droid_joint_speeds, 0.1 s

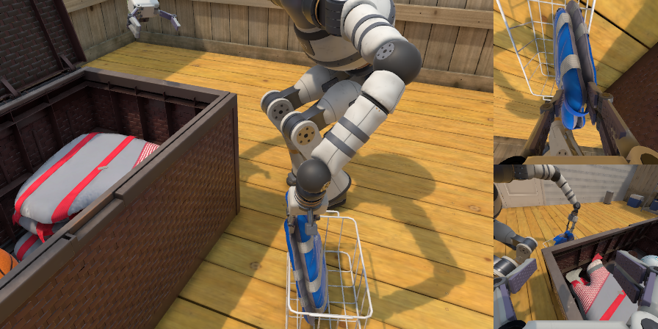R joints 124 52 105 77 146 83 -85, 510 -151 653, -20 88 -43, 96 26 9, 120. L joints 127 82 47 82 125 56 50, 309 451 317, -15 -40 -91, 95 -33 -1, 39. Torso joints 125. Camera 700 1130 1010, -28 -78 -56, -94 35 -1

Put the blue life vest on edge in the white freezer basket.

[0.00, 0.00, 0.00, 0.00, 0.00, 0.00, 0.00, 0.00, -0.03, 0.00, 0.00, -0.03, 0.06, -0.02, -0.07, 0.76, 0.000]
